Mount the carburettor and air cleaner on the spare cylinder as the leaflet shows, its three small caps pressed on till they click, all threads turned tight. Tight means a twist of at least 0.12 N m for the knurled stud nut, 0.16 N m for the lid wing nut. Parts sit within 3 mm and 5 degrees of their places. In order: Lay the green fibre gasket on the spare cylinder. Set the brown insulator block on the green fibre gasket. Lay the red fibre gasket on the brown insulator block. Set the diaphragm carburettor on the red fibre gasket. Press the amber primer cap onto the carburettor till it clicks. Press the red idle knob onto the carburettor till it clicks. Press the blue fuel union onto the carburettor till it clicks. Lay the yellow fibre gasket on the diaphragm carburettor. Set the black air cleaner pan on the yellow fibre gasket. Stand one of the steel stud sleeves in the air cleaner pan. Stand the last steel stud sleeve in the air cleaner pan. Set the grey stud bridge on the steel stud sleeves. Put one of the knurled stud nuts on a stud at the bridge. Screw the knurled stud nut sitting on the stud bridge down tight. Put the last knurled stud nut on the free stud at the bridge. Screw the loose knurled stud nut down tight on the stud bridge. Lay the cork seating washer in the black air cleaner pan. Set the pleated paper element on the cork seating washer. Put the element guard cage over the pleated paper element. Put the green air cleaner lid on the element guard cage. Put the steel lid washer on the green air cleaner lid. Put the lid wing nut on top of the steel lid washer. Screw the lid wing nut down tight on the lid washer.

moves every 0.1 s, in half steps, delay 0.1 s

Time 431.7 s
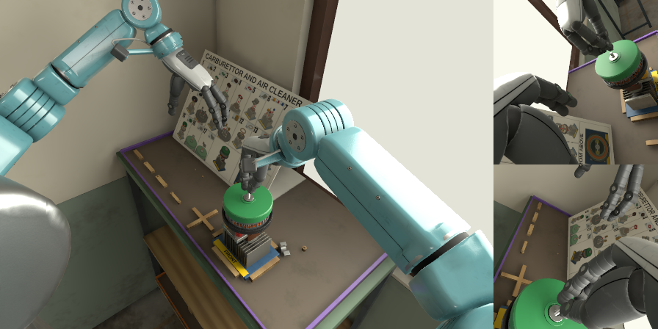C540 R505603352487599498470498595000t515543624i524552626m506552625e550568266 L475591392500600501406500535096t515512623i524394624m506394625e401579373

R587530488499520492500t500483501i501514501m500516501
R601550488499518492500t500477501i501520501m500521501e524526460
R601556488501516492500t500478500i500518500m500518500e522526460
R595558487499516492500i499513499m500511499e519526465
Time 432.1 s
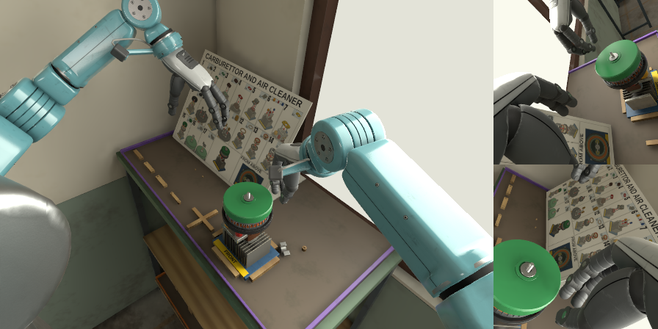C540 R522607350492600499483500599019t515531625i525564626m506565626e554571259 L475591392500600501406500535096t515512623i524394624m506394625e401579373

R587556486499516494500e515524469
R567550491501518492500e511518478
R546540495501520492500i500501500
R522522497501512494500
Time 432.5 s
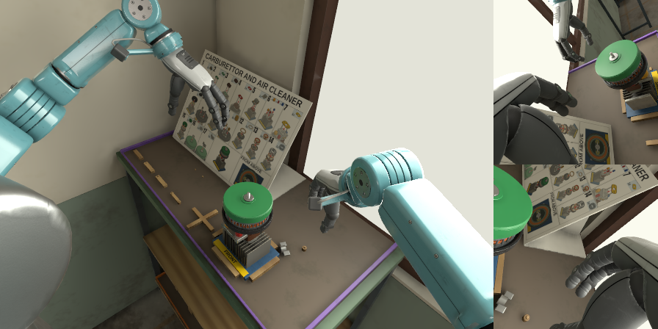C540 R541619348497600500496500600043t515518624i524576625m506576625e557576253 L475591392500600500406500535096t515512623i524394624m506394625e401579373

R506508499
hold
hold
hold
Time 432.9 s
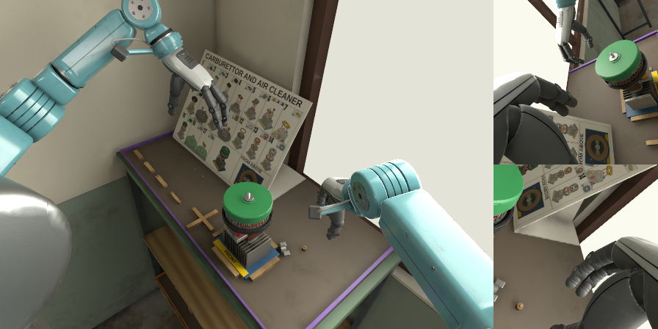C540 R544622347500600500501500600044t515517624i524577625m506576625e558576252 L475591392500600501406500535096t515512623i524394624m506394625e401579373

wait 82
R500498500
R500490500
R500482500
hold
